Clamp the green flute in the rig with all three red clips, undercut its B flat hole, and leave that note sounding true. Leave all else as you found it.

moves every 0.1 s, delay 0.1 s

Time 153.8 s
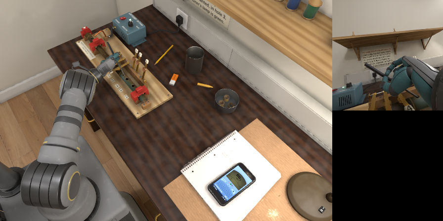C556 R447693452522527594586449495000t516530591i517546592m505538552e441639361

R503504496
R496492506
R498495503
R505507493
R504504496
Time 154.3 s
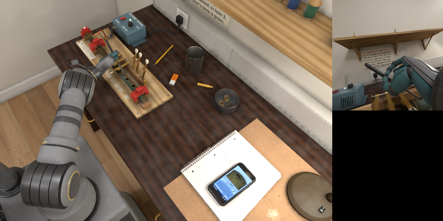C556 R448694450522528594586449495000t516530591i517546592m505538552e441639361

R496492506
R498495503
R505506493
R504503496
R497491506
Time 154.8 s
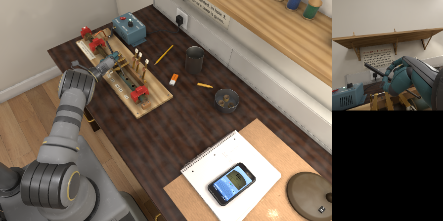C556 R448695450522528594586449495000t516530591i517546592m505538552e442639361

R498495503
R505507492
R503504496
R496492506
R498495503
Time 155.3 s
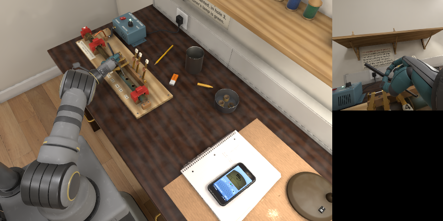C556 R447693451522527594586449495000t516530591i517546592m505538552e442639361

R505507493
R504504496
R497492506
R498495503
R505507493
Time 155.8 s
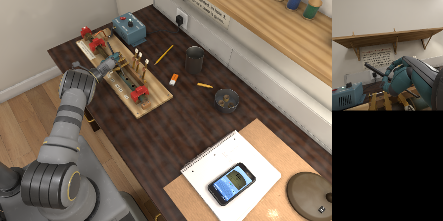C556 R447693452522527594586449495000t516530591i517546592m505538552e441639361

R503503496
R496491506
R498494503
R505507492
R504504496
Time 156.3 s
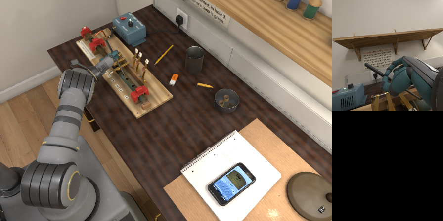C556 R447693451522527594586449495000t516530591i517546592m505538552e441638361

R497492506
R498495503
R505507493
R503504496
R496492506
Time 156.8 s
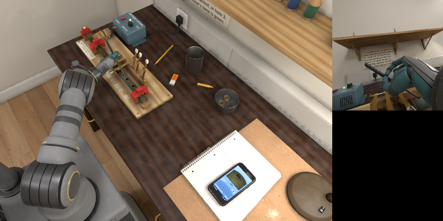C556 R448695450522528594586449495000t516530591i517546592m505538552e442639361

R498495503
R505507493
R504504496
R496491506
R498495503
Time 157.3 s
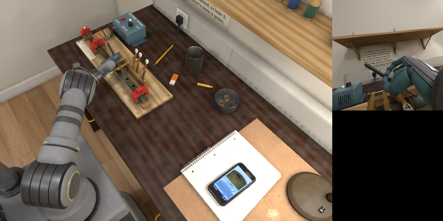C556 R447693451522527594586449495000t516530591i517546592m505538552e442639361

R505507492
R504505495
R497492505
R496490507
R501499499t501506497i500492494
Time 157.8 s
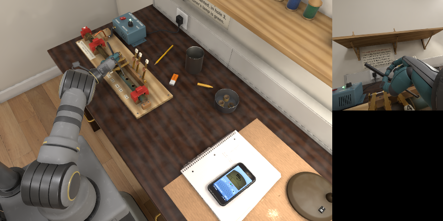C556 R447692452522527594586449495000t516530591i517546592m505538552e441638361

R505507493
R506507492
R503504496t502507497
Rt502509496i502491494
Rt502511495i502489493
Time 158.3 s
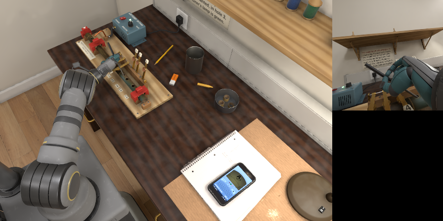C556 R448695450521527594586449495000t516530591i516545592m505538552e442639361

Rt502512494i503488492
R501499499500501500500t502514492i503486489
R500498500499505498500t501510495i502489493
R499497501498510496500t502511495i503489492
R498494501501514496500t502512494i503487491
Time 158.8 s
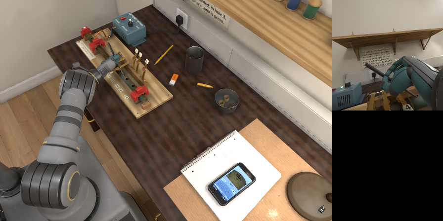C556 R448694450527528592584447491000t516530591i516545592m505538552e441640361

R498491500505515497500t502514492i503486489
R499487499508515499500i504485489
R499485499508513501500
R499483501507509503500
R497481503507505504500t502512494i503487490
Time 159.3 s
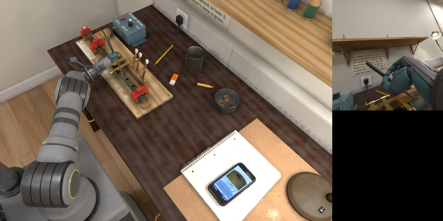C556 R448690450542521588581447474000t516531590i516546592m505538552e435646361

R497480505506503504500t501507497i502490493
R497479505506501504500t501505498i502492494
R497480505505501504500
R498483503504500503500
R499489502t500506497i500492494
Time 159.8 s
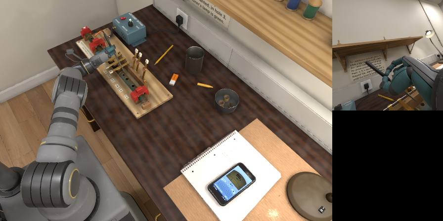C556 R447683452543517589583454469000t516530591i518545592m505538552e434644361

R500493501
hold
R500498500
hold
Ri501493496
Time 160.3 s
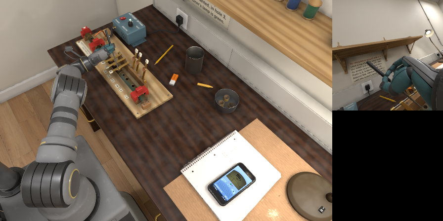C556 R446681452542516589583454469000t516530591i516545591m505538552e434643361

hold
hold
hold
hold
hold
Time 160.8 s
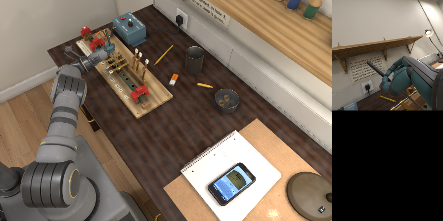C556 R446682452542516589583454469000t516530591i516545591m505538552e434643361

hold
hold
R501499499500498495500
R501499499500496490500
R500499499500495488500
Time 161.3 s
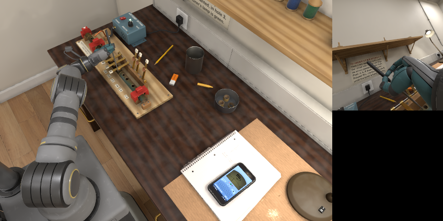C556 R446681452542515590582452470000t516530591i516545591m505538552e434643361

hold
R500499500501498495500
hold
hold
R501499499
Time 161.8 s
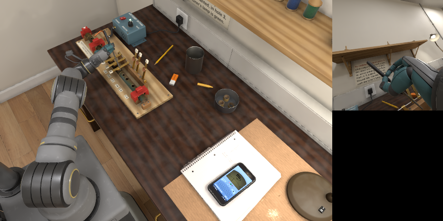C556 R446681452540511591579445472000t516530591i516545591m505538552e434644361

hold
hold
hold
hold
hold
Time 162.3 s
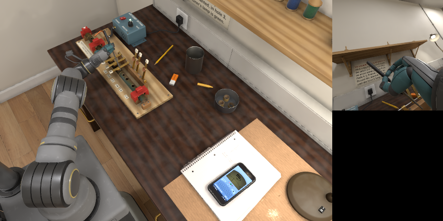C556 R446681452540511591579445472000t516530591i516545591m505538552e434644361

hold
hold
R502503496500499498500t499507496
R503507494500498497500
R504510492
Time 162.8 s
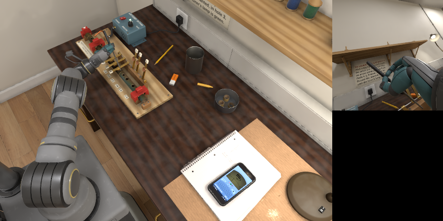C556 R446682452540510591578444472000t516530591i516545591m505538552e434644361

R505511493
R506510494
R507509495
R506509495
R505509496
